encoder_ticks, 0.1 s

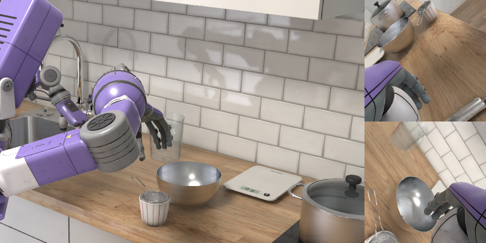R joints 141 21 -84 107 -100 75 -149, 481 65 200, 23 -18 -96, 58 81 -1, 84, tips 15 -3 124, 21 96 125, 4 96 126, -12 97 122. L joints 111 122 -78 116 124 -67 -58, 290 454 79, 4 5 -100, -70 71 1, 39, tips 15 -19 124, 21 -74 125, 4 -74 125, -12 -75 122. Torso joints 382. Camera 282 -1371 730, 18 94 -30, 98 -18 4
3653,2288,1098,3268,916,2900,351,84,15,-3,124,21,96,125,4,96,126,-12,97,122,3305,3439,1164,3366,3464,1286,1392,39,15,-19,124,21,-74,125,4,-74,125,-12,-75,122,382

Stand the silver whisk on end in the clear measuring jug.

3653,2288,1098,3268,916,2900,352,84,15,-3,124,21,96,125,4,96,125,-12,97,122,3303,3443,1122,3372,3455,1322,1370,36,15,-20,124,21,-73,125,4,-73,125,-12,-72,122,382
